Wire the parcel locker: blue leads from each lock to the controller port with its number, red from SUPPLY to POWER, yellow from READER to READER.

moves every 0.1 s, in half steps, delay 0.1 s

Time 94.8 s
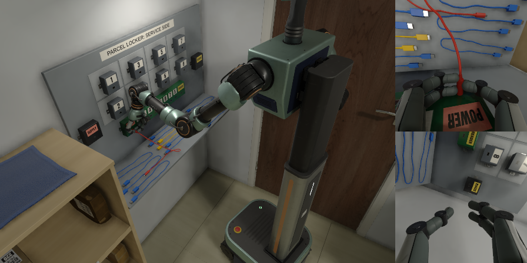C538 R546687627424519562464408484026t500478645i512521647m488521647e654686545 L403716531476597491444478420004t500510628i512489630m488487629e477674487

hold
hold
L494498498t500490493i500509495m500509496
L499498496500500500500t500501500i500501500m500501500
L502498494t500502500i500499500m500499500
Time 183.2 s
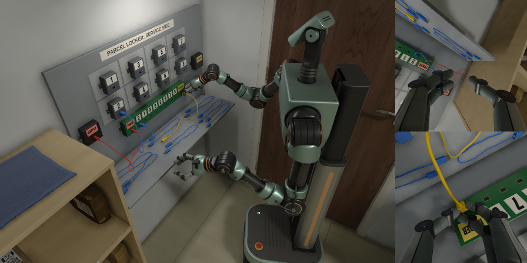C538 R467712618432568529434461436000t500489645i512514647m488499642e573715598 L462716465414540532486541410026t500522645i512478647m488479646e579732430

R494498504
R492498504t500516492i500477488m500497498
R492500504t500519490i500475487m500494497
Rt500523487i500473485m500492495
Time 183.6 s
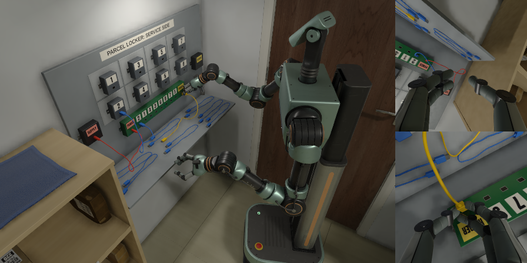C538 R466712619432568529434461436000t500489645i512513647m488499642e572715598 L462715465414540532486541410026t500522645i512478647m488479646e579732430

Rt500526485i500471484m500491495
Rt500529482i500468482m500490493
Rt500530481i500467481m500490493
hold
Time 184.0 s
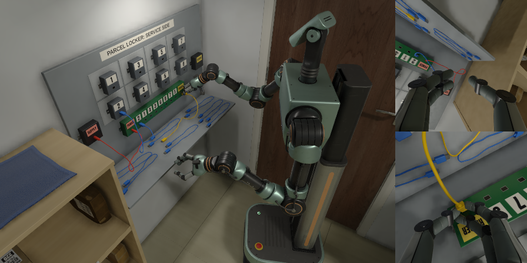C538 R466712619433568529434462436000t500490644i512513646m488495640e572715598 L462715465414540532486541410026t500522645i512478647m488479646e579732430

Rt500529482
R491500503
R487502506
R483504507
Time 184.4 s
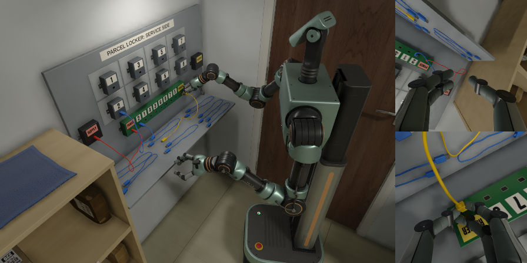C538 R466712619433568529434462436000t500490644i512513646m488495639e572715598 L462715465414540532486541410026t500522645i512478647m488479646e579732430

R480504510
R477506512t500531479i500470485m500491494
R475506513
R473508512
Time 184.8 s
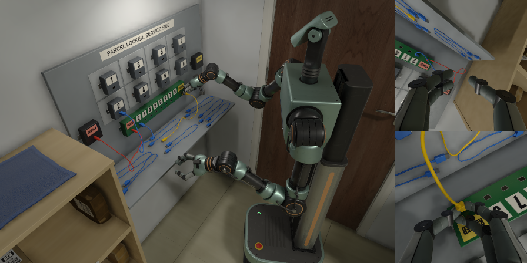C538 R466712619433568528434462435000t500490644i512513646m488495639e571715598 L463715465414539532486541410026t500522645i512478647m488479646e579732430

R470508513
hold
Rt500528481i500468483
hold
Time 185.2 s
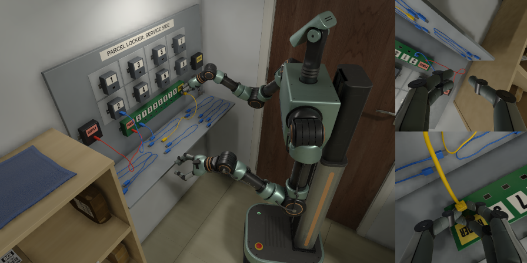C538 R462713620432568528434461435000t500493642i512516647m488495639e569714597 L462716465414540532486541410026t500522645i512478647m488479646e579732430

hold
hold
R501498504
R511494499
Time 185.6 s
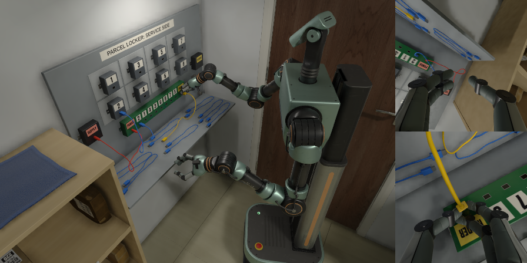C538 R462713620432568528434461435000t500493642i512516647m488495639e569714597 L462715465414540532486541410026t500522645i512478647m488479646e579732430

R532494485
R549498472
R547498471t500523487i500470486m500494497
R530498480t500518491i500475489m500498500
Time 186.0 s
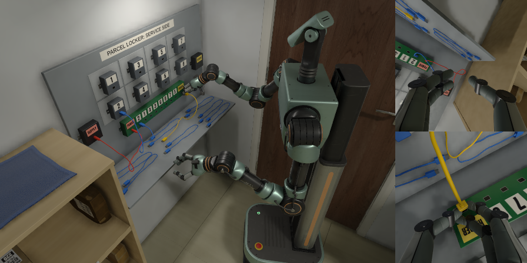C538 R467713618432568529434461436000t500493642i512516648m488495639e574716598 L462716466414540532486541410026t500522645i512478647m488479646e579732430

R514500490t500512495i500479492m500502502
Rt500510495i500481492m500504502
Rt500511495
hold
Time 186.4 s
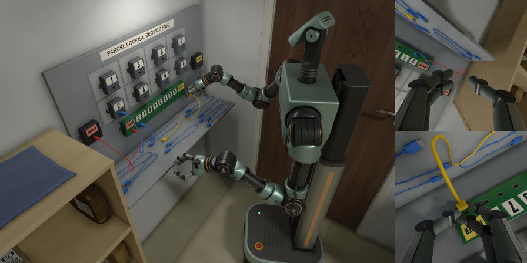C538 R471713615432568529434461436000t500492643i512516648m488497641e577717599 L462716465414540532486541410026t500522645i512478647m488479646e579732430

hold
hold
hold
R494498506504500508500
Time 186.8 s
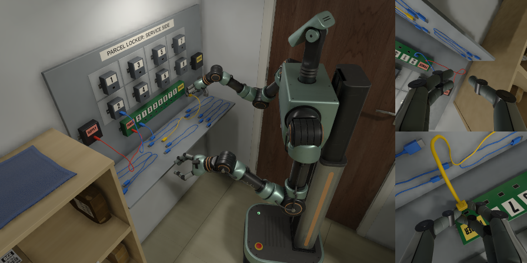C538 R471713615432568529434461436000t500492643i512517648m488498641e577717599 L462716465414540532486541410026t500522645i512478647m488479646e579732430

R486498510508500515500
R485500514508500520500
R483500513508498520500
R483500513508498520500
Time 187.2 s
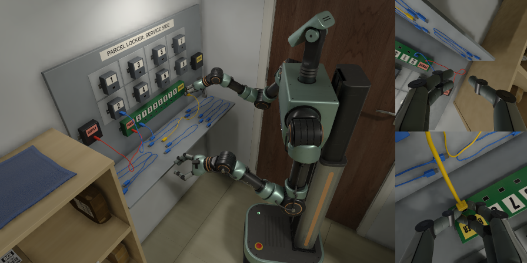C538 R468713618426559532438458434000t500492643i512517648m488498641e580718599 L462716465414540532486541410026t500522645i512478647m488479646e579732430

R486500512508500520500
R488500511
R491498508
R492496506
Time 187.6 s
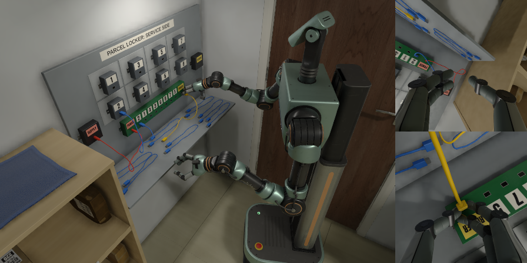C538 R465713621420550534443455432000t500492643i512517648m488498641e583719598 L462716465414540532486541410026t500522645i512478647m488479646e579732430

R492498504
R492500504t500514493i500480492m500499500
R492500506t500517491i500477490m500497499
Rt500520488i500474488m500494497
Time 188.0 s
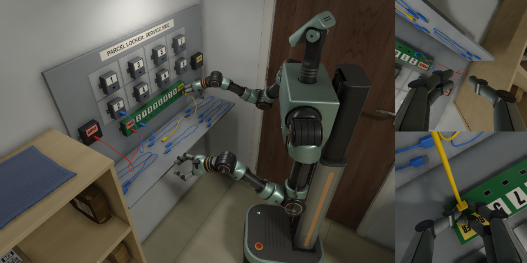C538 R463713621420550534443455432000t500493643i512517648m488498640e581719598 L462715465414540532486541410026t500522645i512478647m488479646e579732430

Rt500523486i500471486m500492496
Rt500525484i500469485m500490495
Rt500527481i500466482m500489493
hold
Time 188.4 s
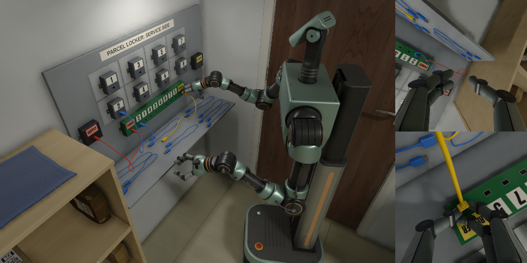C538 R463713621420550534443455432000t500494642i512517648m488496640e581718598 L462715465414540532486541410026t500522645i512478647m488479646e579732430

Ri500465482m500489494
Rt500526482
hold
hold
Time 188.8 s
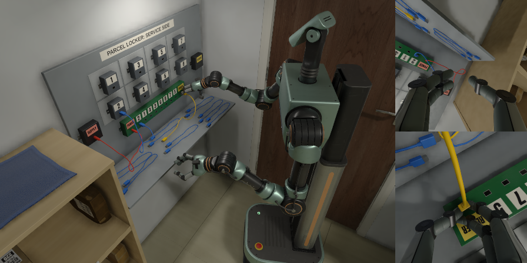C538 R463713621420550534443455432000t500495641i512517648m488496639e581718598 L462715465414540532486541410026t500522645i512478647m488479646e579732430

R502498501
R509498497
R518498489
R528498484t500524485i500466482m500491495
R529500482t500519490i500470486m500495498
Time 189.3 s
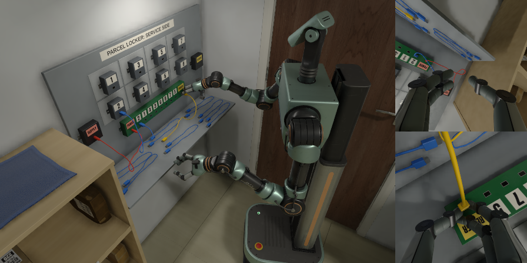C538 R465713620420550534443455432000t500495641i512517648m488495640e582719598 L462716466414540532486541410026t500522645i512478647m488479646e579732430

R523500487t500514494i500474489m500499500
R511500491t500509496i500479491m500503502
hold
Rt500511495i500479492
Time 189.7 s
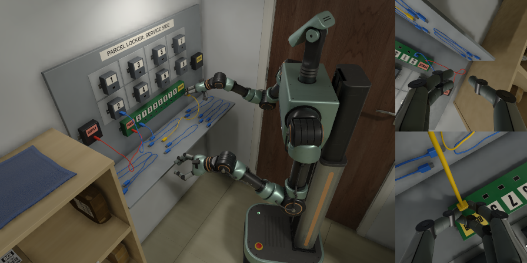C538 R469713618420550534443455432000t500493643i512517648m488497641e586720599 L462716465414540532486541410026t500522645i512478647m488479646e579732430

hold
hold
hold
hold
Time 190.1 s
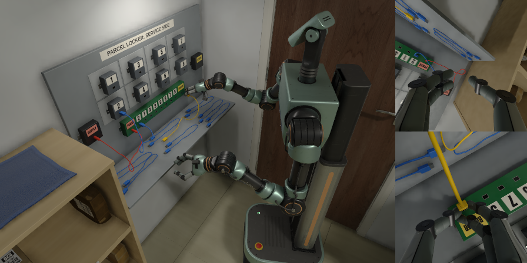C538 R469713618420550534443455432000t500493643i512517649m488498641e586720598 L462716465414540532486541410026t500522645i512478647m488479646e579732430

hold
R525498483
R545500464501500498500
R550512443502500492500
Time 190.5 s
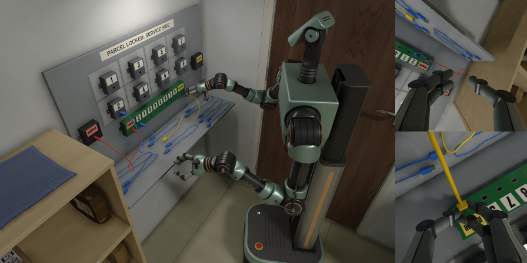C538 R471714616420550534442455432000t500493643i512517649m488498641e588720598 L462716465414540532486541410026t500522645i512478647m488479646e579732430

R539528426504498487500
R508552423504492480500
R481568431505486478500
R460578443507484479500
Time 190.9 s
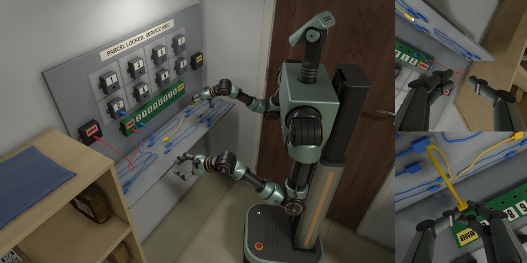C538 R476722602425557533441463428000t500493643i512517649m488498641e590727584 L462715465414540531486541410026t500522645i512478647m488479646e579732430

R452580453508486482500
R454572472504488482500
R461560490497490484500t500515491i500477490m500498499
R472544503493492489500t500519489i500474488m500496498
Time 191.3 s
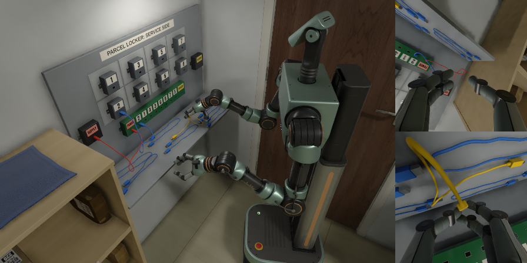C538 R467738593430566528444474422000t500493643i512517649m488498641e581730567 L462716465414540532486541410026t500522645i512478647m488479646e579732430

R480532508t500515491i500477490m500498499
R489520509t500511495i500479492m500501501
R494510504
hold
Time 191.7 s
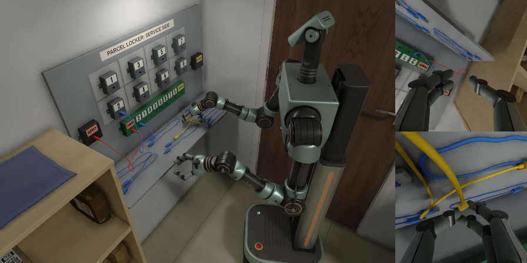C538 R463745595432569524445473421000t500493643i512517649m488498641e577729569 L462716465414540532486541410026t500522645i512478647m488479646e579732430

R500500500t500512494
hold
R502498501
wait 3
R502508501
R502518501
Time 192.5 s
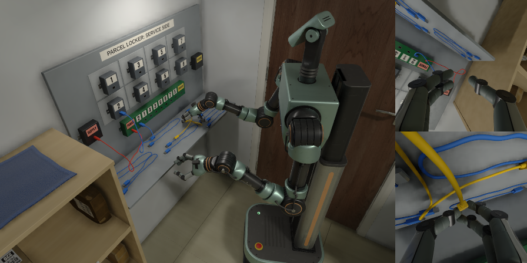C538 R462745595432569524445473421000t500493643i512517649m488498641e577728569 L462716465414540532486541410026t500522645i512478647m488479646e579732430

R502522501
R503516499
R503510499
R501504498
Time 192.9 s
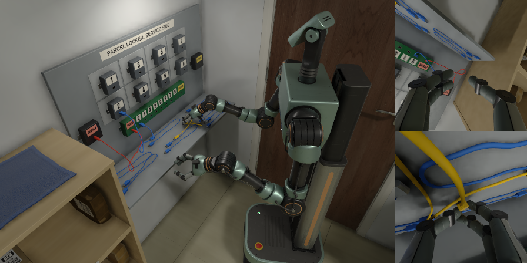C538 R462749595432569524445473421000t500493643i512517649m488498641e578729569 L462716465414540532486541410026t500522645i512478647m488479646e579732430

R500502500t500506497i500485494m500505502
Rt500494501i500496497m500516505
R502498501t500486502i500503498m500523506
Rt500485502i500505498
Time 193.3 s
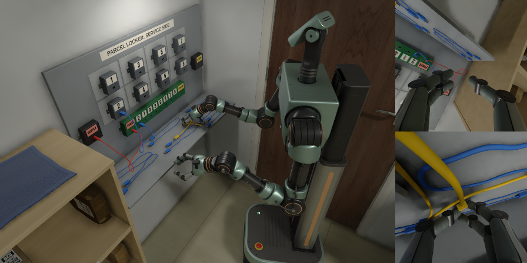C538 R462750595432569524445473421004t500489644i512517648m488505644e578729569 L462716465414540532486541410026t500522645i512478647m488479646e579732430

Rt500487501i500506499
Rt500495500
Rt500499500i500501500
R503496499
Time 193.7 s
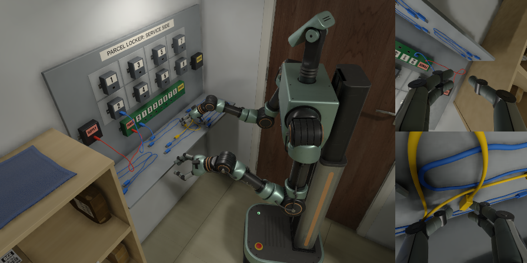C538 R462750595432569524445473421028t500476645i512522646m488520647e578729569 L462716465414540532486541410026t500522645i512478647m488479646e579732430

R503486499
R504474499
R505464497
R506462496
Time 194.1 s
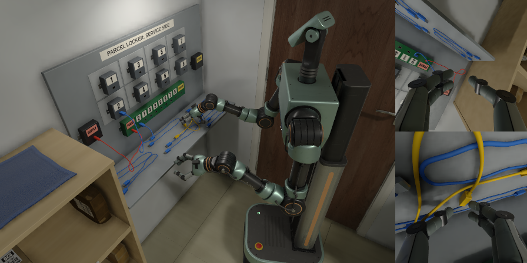C538 R463747595432569524445473421027t500477645i512522647m488521647e578729569 L462716465414540532486541410026t500522645i512478647m488479646e579732430

R505476497
R503488499
hold
hold
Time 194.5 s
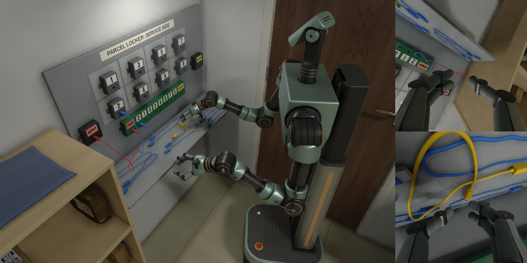C538 R463743594432569524445473421027t500477645i512521647m488521647e577729569 L462716465414540532486541410026t500522645i512478647m488479646e579732430

hold
R499500496498508499500
R496502492497518497500
R491506489497528495500
R488506486497534495500
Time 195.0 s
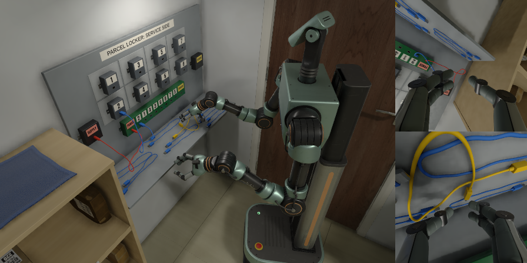C538 R463743594434570527440473424027t500477645i512521647m488521647e575728566 L462716465414540532486541410026t500522645i512478647m488479646e579732430

R489506484496536494500
R488504486496538494500
R490506486496538494500
R490506486497536495500
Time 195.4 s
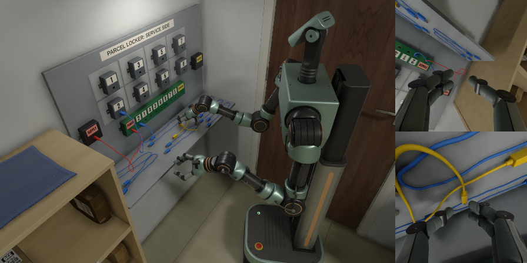C538 R460745591445574540423474442027t500477645i512521647m488521647e567726556 L462716465414540532486541410026t500522645i512478647m488479646e579732430

R491504489497530495500
R492502491499522497500t500501500m500499500
R497510495498512499500t500505499i500497499m500496499
R503520499t500503500i500497500m500496500
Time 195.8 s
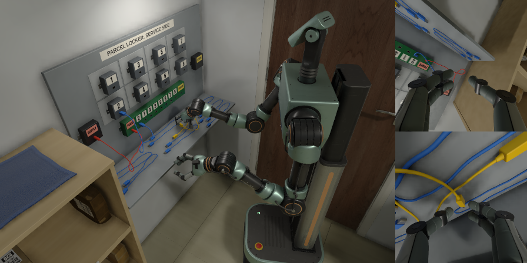C538 R458746589457576549411476461027t500477645i512521647m488521647e559722550 L462716465414540532486541410026t500522645i512478647m488479646e579732430

R504516501t500507498i500495499m500494498
R502508501t500518493i500486496m500485495
R502504501t500503499i500498499m500497499
Rt500511496i500491497m500491497
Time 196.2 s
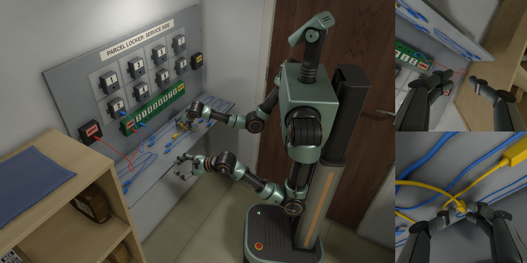C538 R458750589458576549411475463013t500485643i512516645m488514645e560722550 L462716465414540532486541410026t500522645i512478647m488479646e579732430

Rt500491504i500504502m500508503
Rt500493503i500505502m500501502
Ri500505502m500501503
Rt500497501
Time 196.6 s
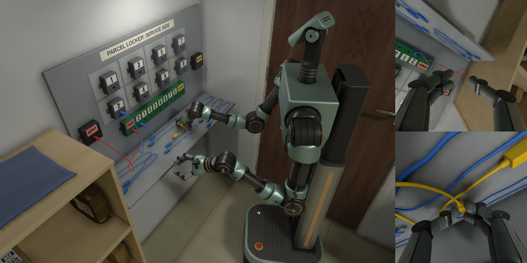C538 R458750589458576549411475462012t500485644i512515646m488513646e560722550 L462716465414540532486541410026t500522645i512478647m488479646e579732430

Ri500501500m500496500
Rm500494500
hold
Rm500494500
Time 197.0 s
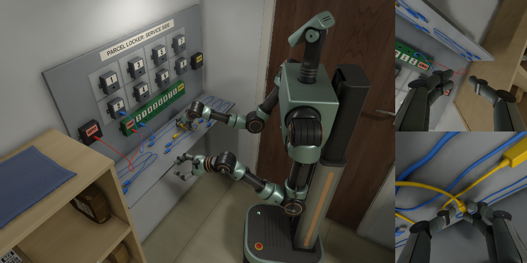C538 R458750589458576549411475462015t500482645i512518646m488509647e560722550 L462716465414540532486541410026t500522645i512478647m488479646e579732430

Rt500507497i500494498m500494497
Rt500521491i500483494m500485492
Rt500532482i500474488m500476485
Rt500529482i500476488m500477486
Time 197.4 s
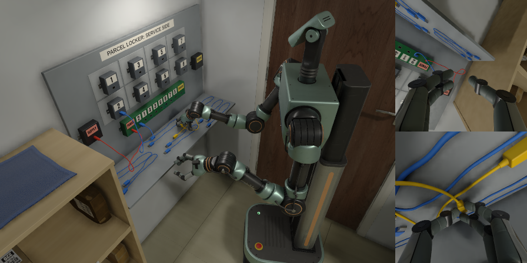C538 R458750589458576549411475462000t500491642i512513645m488500643e560722550 L462716465414540532486541410026t500522645i512478647m488479646e579732430

Rt500520488i500478490m500485491
R502496501t500515493i500481492m500490495
R502488501i500480492m500490495
R502476501t500516492i500479491m500489494
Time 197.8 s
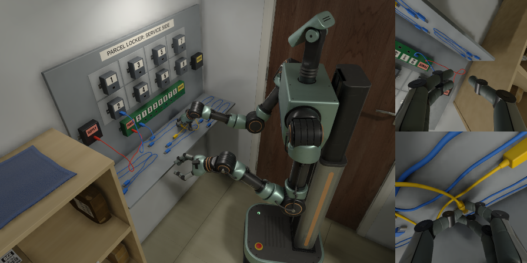C538 R458750589458576549411475462000t500493641i512513645m488497642e560722550 L462716465414540532486541410026t500522645i512478647m488479646e579732430

R503466497t500518490i500478490m500487493
R506462496t500519489i500477489m500486492
R508474496t500520489
Rt500520488i500476488m500486491
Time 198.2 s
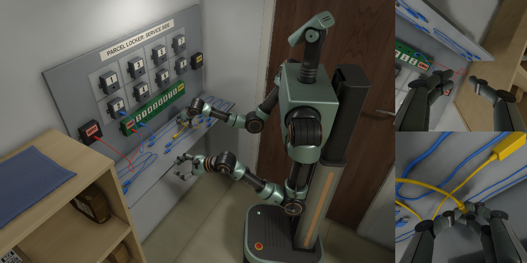C538 R459744588458576549411475462000t500493642i512513646m488497643e559721549 L462716465414540532486541410026t500522645i512478647m488479646e579732430

Rt500521488m500485491
Rt500521487i500475487
Rt500522487i500474487
Ri500474486m500484490
R503494499498496499500t500523486i500473486
R508492496497488497500t500524485i500472485m500483489
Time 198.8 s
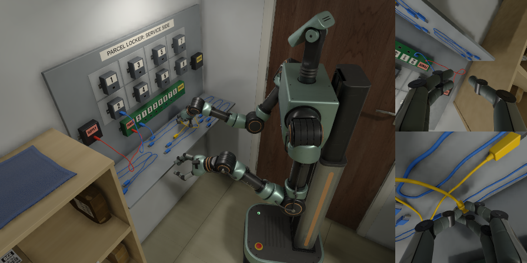C538 R459743588458576549411475462000t500493642i512513646m488496643e559721549 L462716465414540532486541410026t500522645i512478647m488479646e579732430

R513490492493478496500
R518488489489468494500t500525484i500471484m500482488
R520484485489464496500
R520482483490462497500
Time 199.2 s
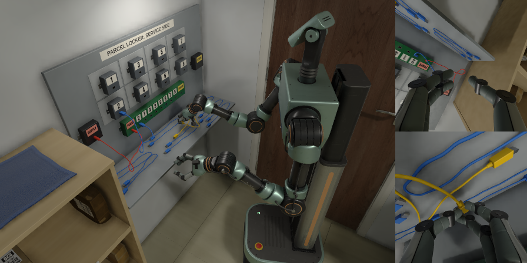C538 R461742586454580539416476451000t500494642i512513646m488496642e561723552 L462716465414540532486541410026t500522645i512478647m488479646e579732430

R521482480492462499500
R522478478493462502500
R523478474495462503500
R526476473498460506500
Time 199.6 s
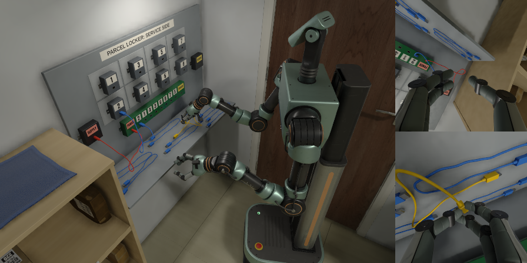C538 R465738582446582521432473432000t500494642i512513646m488495642e566726557 L462716465414540532486541410026t500522645i512478647m488479646e579732430

R528478471499460508500
R529480469499462508500
R530480466499462510500
R533482464498462512500
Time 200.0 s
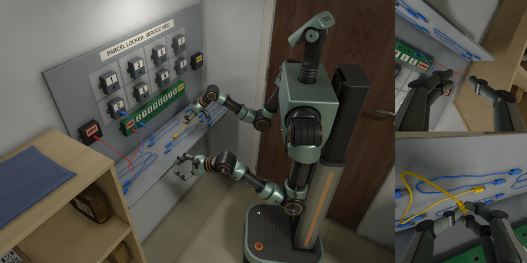C538 R470734576439579504455469416000t500494642i512513646m488495642e573728562 L462716465414540532486541410026t500522645i512478647m488479646e579732430

R531486462498464512500
R531490457499462510500
R525494456499462508500
R521496456499462504500t500524485i500470483
